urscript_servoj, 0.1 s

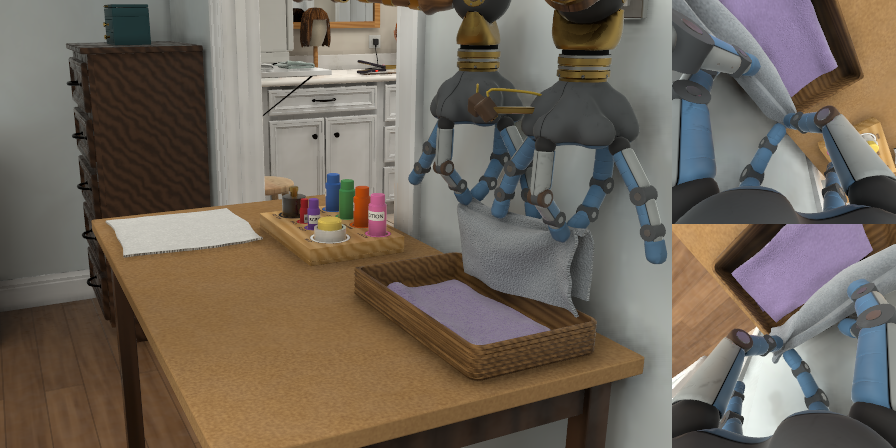R joints 40 68 -92 72 70 -81 23, 790 -289 153, 0 0 -100, 98 18 0, 6, tips 0 -16 176, 116 0 177, 2 10 173, -116 0 177. L joints 1 66 -80 52 64 -83 61, 787 -83 151, 0 0 -100, -98 -18 0, 2, tips 0 13 175, 116 0 177, 1 -8 173, -127 0 173. Torso joints 508. Base. Camera 162 -975 408, 40 88 -27, 91 -41 0
servoj([0.7052, 1.1884, -1.6094, 1.2519, 1.2134, -1.4132, 0.4026]) # right
rq_move(247) # right
set_thumb([0.000, -0.016, 0.176]) # right
set_index([0.116, 0.000, 0.177]) # right
set_middle([0.002, 0.010, 0.173]) # right
set_ring([-0.116, 0.000, 0.177]) # right
servoj([0.0183, 1.1448, -1.3876, 0.9080, 1.1223, -1.4447, 1.0592]) # left
rq_move(253) # left
set_thumb([0.000, 0.013, 0.175]) # left
set_index([0.116, 0.000, 0.177]) # left
set_middle([0.001, -0.008, 0.173]) # left
set_ring([-0.127, 0.000, 0.173]) # left
set_torso([0.508])
set_base([0.000, 0.000, 0.0000])

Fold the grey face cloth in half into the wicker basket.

servoj([0.7099, 1.1819, -1.6135, 1.2584, 1.2066, -1.4100, 0.4067]) # right
rq_move(255) # right
set_thumb([0.000, -0.008, 0.171]) # right
set_index([0.117, 0.000, 0.176]) # right
set_middle([0.000, 0.002, 0.168]) # right
servoj([0.0183, 1.1380, -1.3888, 0.9070, 1.1174, -1.4394, 1.0596]) # left
rq_move(255) # left
set_thumb([0.000, 0.006, 0.171]) # left
set_index([0.115, 0.000, 0.177]) # left
set_middle([0.000, 0.000, 0.168]) # left
set_ring([-0.130, 0.000, 0.171]) # left
set_base([0.000, 0.000, -0.0003])
